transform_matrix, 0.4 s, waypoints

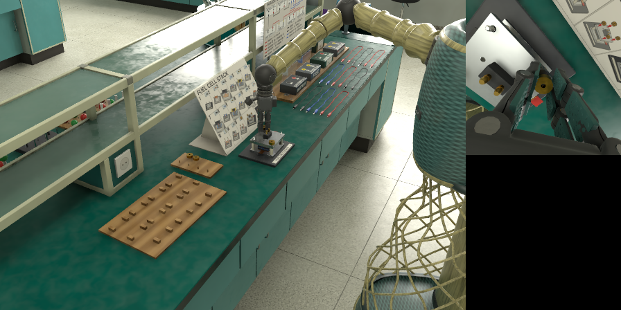R 709 -357 922, 0 0 -100, 12 -99 0, 21. Base. Camera 674 1484 1934, 8 -84 -53, -100 -9 0
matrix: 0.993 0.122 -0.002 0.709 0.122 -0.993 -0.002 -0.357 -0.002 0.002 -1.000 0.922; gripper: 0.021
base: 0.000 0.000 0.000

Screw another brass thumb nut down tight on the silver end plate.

matrix: 0.775 -0.632 -0.004 0.708 -0.632 -0.775 0.001 -0.357 -0.003 0.002 -1.000 0.921; gripper: 0.017
